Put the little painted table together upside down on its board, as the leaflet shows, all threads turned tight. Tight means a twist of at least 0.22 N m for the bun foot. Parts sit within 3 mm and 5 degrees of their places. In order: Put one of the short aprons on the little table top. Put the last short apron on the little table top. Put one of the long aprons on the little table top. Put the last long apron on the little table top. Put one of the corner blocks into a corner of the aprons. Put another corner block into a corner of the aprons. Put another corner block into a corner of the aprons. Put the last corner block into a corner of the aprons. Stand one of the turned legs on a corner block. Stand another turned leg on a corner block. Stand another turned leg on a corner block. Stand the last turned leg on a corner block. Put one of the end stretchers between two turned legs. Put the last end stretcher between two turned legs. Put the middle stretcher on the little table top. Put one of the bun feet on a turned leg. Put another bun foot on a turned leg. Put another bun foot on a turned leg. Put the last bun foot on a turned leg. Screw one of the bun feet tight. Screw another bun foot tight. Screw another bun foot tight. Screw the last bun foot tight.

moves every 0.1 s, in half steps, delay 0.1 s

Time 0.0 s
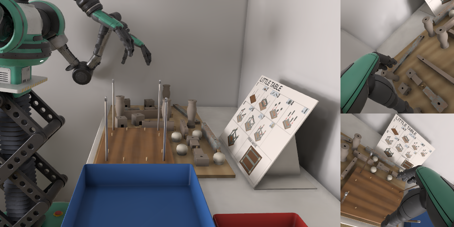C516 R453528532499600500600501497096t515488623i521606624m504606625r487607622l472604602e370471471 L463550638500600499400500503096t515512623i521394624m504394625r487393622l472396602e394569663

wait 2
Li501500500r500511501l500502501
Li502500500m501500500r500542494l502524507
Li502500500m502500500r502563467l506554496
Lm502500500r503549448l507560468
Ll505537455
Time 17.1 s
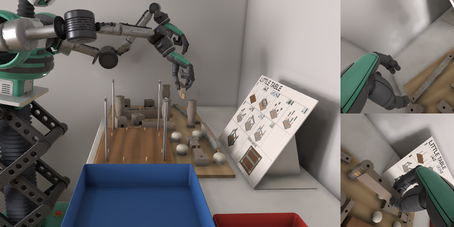C516 R514560572501596473600502510011t515535626i522561627m505561628r490540566l479539559e429508521 L509537650500600500400500503059t515490624i524416626m506415625r490460566l479461560e427547661

R480412447500474500500
R473428427500464500500
R468442411500458500500
R465452404500454500500
R464456402498454501500e441504400
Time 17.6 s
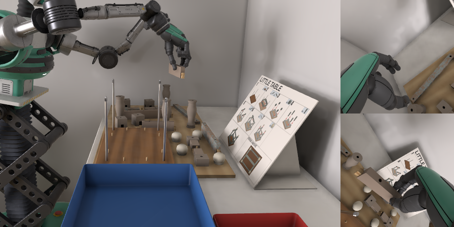C516 R508540555509596474592502538011t515535626i522561627m505561628r490540566l479539559e422500501 L509537650500600500400500503059t515490624i524416626m506415625r490460566l479461560e426547661

R464456402498452501500
R464458402498452501500
R465464400500452500500
R465474400501452502500
R464486398499452503500
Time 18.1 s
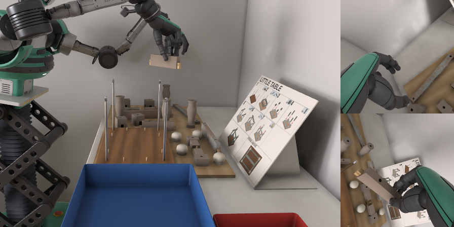C516 R499529529520596480567501574011t515535626i522561627m505561628r490540566l479539559e407504479 L509537650500600500400500503059t515490624i524416626m506416625r490460566l479461560e426547661

R466498397498450501500
R466506397498450501500e469518470
R466510397499450503500e476512480
R466510397499452503500e486510489
R466514397499452503500e496510495
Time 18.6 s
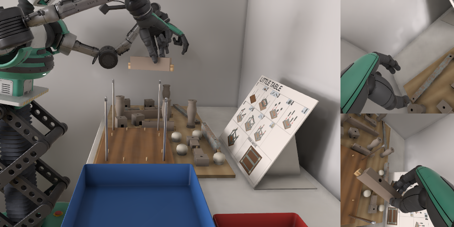C516 R490529503526596491527502596011t515535626i522561627m505561628r490540566l479539559e397509470 L509537650500600500400500503059t515490624i524416626m506416625r490460566l479461560e426547661

R466520401499452503500e503508501
R470542417499458503500e505512502
R480564437496468502500e502516499
R489580461496482502500
R494586483499494503500
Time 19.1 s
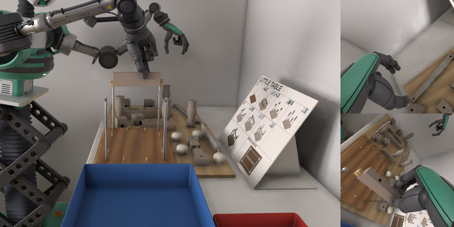C516 R483539482528596500491503600011t515535626i522561627m505561628r490540566l479539559e396512469 L509537650500600500400500503059t515490624i524416626m506416625r490460566l479461560e427547661

R498586496
R500588500
R498588501
R500586500
R499586498
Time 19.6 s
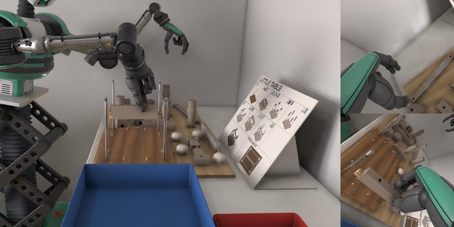C516 R482563481527596501490502600011t515535626i522561627m505561628r490540566l479539559e394520467 L509537650500600500400500503059t515490624i524416626m506416625r490460566l479461560e427547661

R499586498e500518500
R500586500
R500582500
R498570501
R500552500
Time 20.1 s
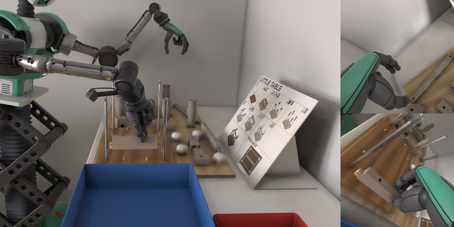C516 R482585481527596501491502600011t515535626i522561627m505561628r490540566l479539559e394527468 L509537650500600500400500503059t515490624i524416626m506416625r490460566l479461560e426547661

R500528500
hold
hold
hold
hold
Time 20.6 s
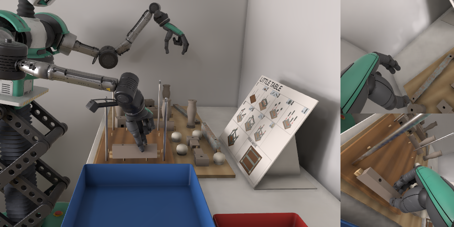C516 R482591481527596501491502600011t515535626i522561627m505561628r490540566l479539559e395529468 L509537650500600500400500503059t515490624i524416626m506416625r490460566l479461560e426547661

R500498500498498501500
R498496501
R498496501500500500500
hold
hold
R501502511503498501500
